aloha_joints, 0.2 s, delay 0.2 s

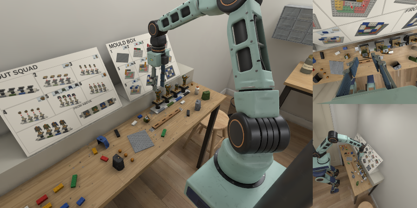R joints 36 36 34 89 -22 65 -5, 543 -112 167, -5 1 -100, 14 -99 -1, 49. Torso joints 386. Base. Camera -35 394 635, 60 -51 -61, -64 -77 1
[0.627, 0.634, 0.600, 1.547, -0.379, 1.130, -0.079, 0.36, 0.386, 0.000, 0.000, 0.000]

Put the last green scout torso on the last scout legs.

[0.671, 0.596, 0.744, 1.654, -0.437, 1.108, -0.403, 0.36, 0.386, 0.000, 0.000, 0.000]
